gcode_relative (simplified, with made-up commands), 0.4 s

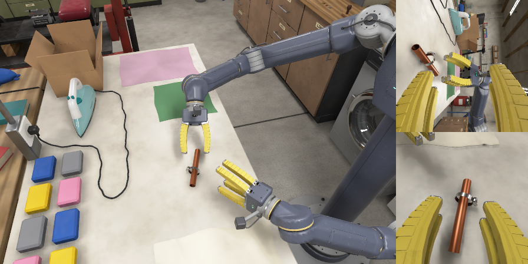R 686 -321 949, 40 70 -59, 87 -50 0, 59. L 688 -150 1014, 31 -95 -8, 6 -6 100, 79. Camera 964 216 1698, -33 -60 -73, -87 50 -3

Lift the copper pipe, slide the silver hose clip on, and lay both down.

T1 G91 G1 X-14.5 Y-24.4 Z42.5 A0.0 B0.0 C0.0 S58.4
T2 G91 G1 X0.0 Y0.0 Z0.0 A0.0 B0.0 C0.0 S78.1
